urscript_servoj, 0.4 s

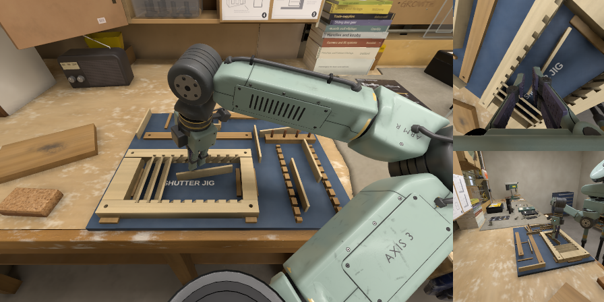R joints 64 109 -62 131 113 -85 -54, 581 83 74, 20 15 -97, -77 -59 -25, 14. Torso joints 599. Base. Head 0 44. Camera 238 0 432, 72 0 -69, 0 -100 0
servoj([1.1090, 1.8952, -1.0869, 2.2807, 1.9807, -1.4902, -0.9352])
rq_move(225)
set_torso([0.599])
set_base([0.000, 0.000, 0.0000])
set_head([0.0010, 0.7671])

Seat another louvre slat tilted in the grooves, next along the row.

servoj([1.0523, 1.9321, -1.1267, 2.2053, 2.0475, -1.6203, -0.6909])
set_base([0.000, 0.000, 0.0001])
set_head([0.0022, 0.7669])
